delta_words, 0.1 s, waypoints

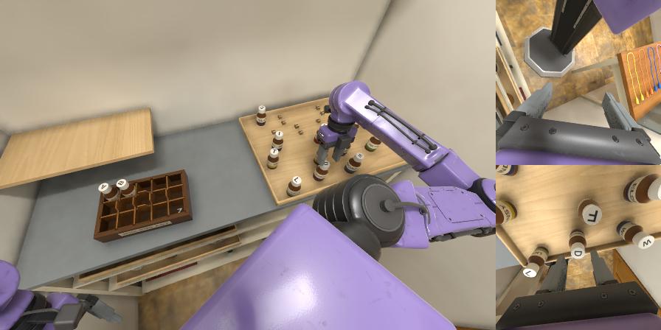R 263 518 386, 5 98 -17, 96 0 27, 46. L -275 475 -75, 35 86 -37, -18 -32 -93, 94. Base. Head -44 55. Camera 640, 0 82 57, 100 0 0

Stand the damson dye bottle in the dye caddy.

R down 24 L away 1 tipaway 0 B500500500 E502500
